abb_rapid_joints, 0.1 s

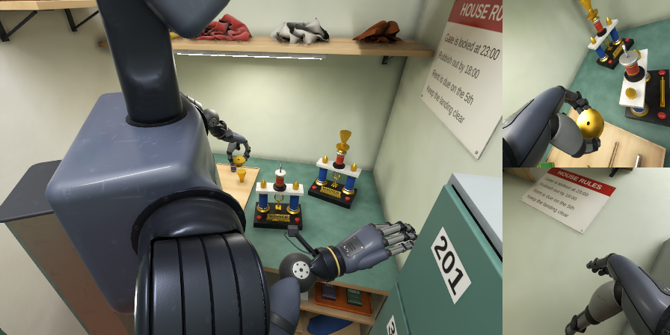R joints -11 13 -38 128 -70 -45 63, 469 -83 1138, 84 -2 -54, 54 -2 84, 96, tips 15 -12 123, 21 106 124, 4 106 125, -13 107 122, -28 104 102. L joints -39 27 53 129 49 -74 3, 282 508 1053, 0 -1 -100, -94 -33 0, 47, tips 15 -15 125, 24 -76 126, 6 -77 125, -10 -43 56, -22 -42 51. Torso joints 878. Base. Camera 78 -360 1602, 24 80 -55, 96 -29 -1
T_ROB_R: MoveAbsJ [-10.7,12.7,-38.2,128.3,-70.1,-44.9,63.1], vmax, fine, tool0;
T_ROB_R: g_MoveTo 96.0;
T_ROB_R: Set_thumb [15.0,-12.1,123.0];
T_ROB_R: Set_index [21.1,105.7,124.2];
T_ROB_R: Set_middle [3.9,106.4,125.3];
T_ROB_R: Set_ring [-12.5,106.7,121.6];
T_ROB_R: Set_little [-28.2,104.4,102.2];
T_ROB_L: MoveAbsJ [-38.7,27.3,53.1,128.6,49.1,-74.3,2.9], vmax, fine, tool0;
T_ROB_L: g_MoveTo 46.8;
T_ROB_L: Set_thumb [15.4,-14.9,124.7];
T_ROB_L: Set_index [23.7,-76.0,125.6];
T_ROB_L: Set_middle [6.2,-77.5,125.4];
T_ROB_L: Set_ring [-10.0,-43.2,55.8];
T_ROB_L: Set_little [-21.7,-41.7,51.2];
Set_torso [877.7];
Set_base [0.0,0.0,0.0];

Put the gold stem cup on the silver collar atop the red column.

T_ROB_R: Set_thumb [14.9,-12.0,123.1];
T_ROB_R: Set_index [21.1,105.6,124.3];
T_ROB_R: Set_middle [3.9,106.3,125.3];
T_ROB_R: Set_ring [-12.6,106.7,121.6];
T_ROB_R: Set_little [-28.2,104.3,102.2];
T_ROB_L: MoveAbsJ [-32.2,34.2,46.3,129.4,46.8,-78.6,9.3], vmax, fine, tool0;
T_ROB_L: g_MoveTo 32.1;
T_ROB_L: Set_thumb [17.0,-33.7,121.7];
T_ROB_L: Set_index [22.7,-67.0,124.3];
T_ROB_L: Set_middle [5.5,-68.6,123.4];
T_ROB_L: Set_ring [-10.1,-43.5,55.5];
T_ROB_L: Set_little [-21.1,-40.8,52.0];
